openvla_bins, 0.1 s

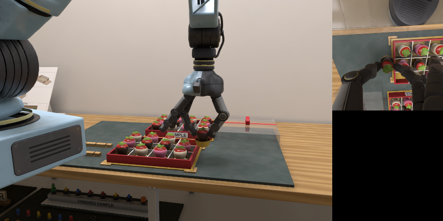R 108 57 870, 1 98 21, -94 -7 34, 31, tips 0 -29 176, 30 113 167, 0 25 178, -30 106 171. Camera 353, -2 -98 -21

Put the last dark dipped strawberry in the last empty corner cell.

125 125 138 126 142 130 27 128 128 128 128 128 128 128 128 128 128 128 128
